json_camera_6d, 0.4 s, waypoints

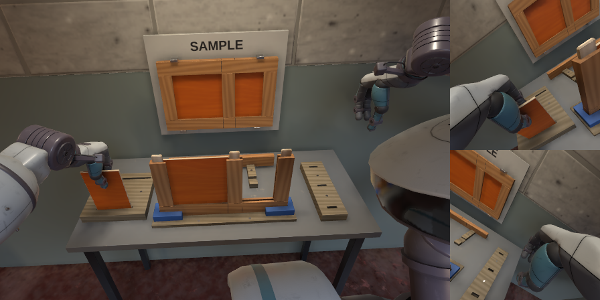R 385 -84 761, 3 81 59, -4 -59 81, 34, tips 21 30 153, 30 85 154, 6 85 155. L -353 86 824, 2 76 66, 4 65 -76, 3, tips 21 -45 154, 30 -68 155, 5 -68 155. Base. Camera 705, -3 -81 -59
{"right": {"position": [0.385, -0.084, 0.761], "rotation": [-0.999, 0.046, -0.017, -0.041, -0.590, 0.806], "gripper": 0.034, "thumb": [0.021, 0.030, 0.153], "index": [0.030, 0.085, 0.154], "middle": [0.006, 0.085, 0.155]}, "left": {"position": [-0.353, 0.086, 0.824], "rotation": [0.999, -0.042, 0.014, 0.038, 0.654, -0.755], "gripper": 0.003, "thumb": [0.021, -0.045, 0.154], "index": [0.030, -0.068, 0.155], "middle": [0.005, -0.068, 0.155]}, "base": [0.000, 0.000, 0.000]}

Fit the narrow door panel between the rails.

{"right": {"position": [0.385, -0.084, 0.761], "rotation": [-0.999, 0.046, -0.017, -0.041, -0.590, 0.806], "gripper": 0.035, "thumb": [0.021, 0.030, 0.153], "index": [0.030, 0.085, 0.154], "middle": [0.006, 0.085, 0.155]}, "left": {"position": [-0.353, 0.073, 0.815], "rotation": [0.999, -0.042, 0.014, 0.038, 0.654, -0.755], "gripper": 0.000, "thumb": [0.023, -0.063, 0.149], "index": [0.029, -0.057, 0.151], "middle": [0.006, -0.064, 0.153]}, "base": [0.000, 0.000, 0.000]}
